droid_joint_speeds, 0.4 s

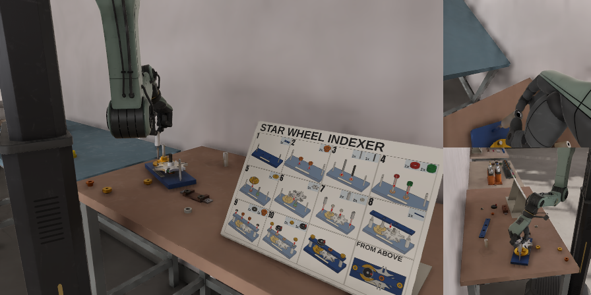R joints -66 -1 110 -13 -74 21, 300 433 128, 0 0 -100, 71 71 0, 6, tips 22 37 128, 24 71 131, 8 54 76, -14 52 68. Torso joints 825. Base. Camera -132 -821 442, 48 84 -27, 87 -50 -1

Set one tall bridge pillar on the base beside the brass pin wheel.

[0.00, -0.04, -0.21, -0.02, 0.25, 0.06, 1.00, 0.000, 0.000, 0.000, 0.000, 0.000, 0.000, 0.000, 0.000, 0.000, 0.000, 0.000, 0.000, 0.000, 0.000, 0.000, 0.000]
